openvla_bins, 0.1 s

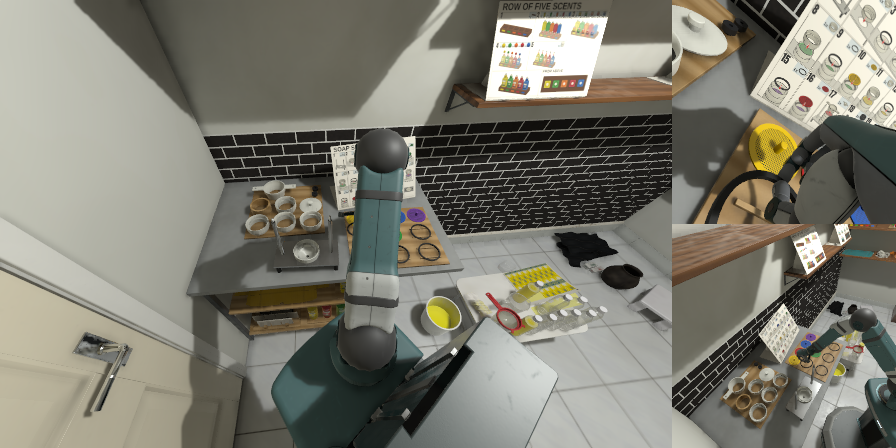R 97 0 996, -1 71 70, 10 -70 71, 0, tips 18 37 106, 19 52 108, 7 44 64. Base. Head -39 49. Camera 1598, 0 -66 -75

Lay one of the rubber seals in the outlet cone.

111 124 120 128 123 122 0 128 128 128 128 128 127 128 128 128 128 128 128 128 128
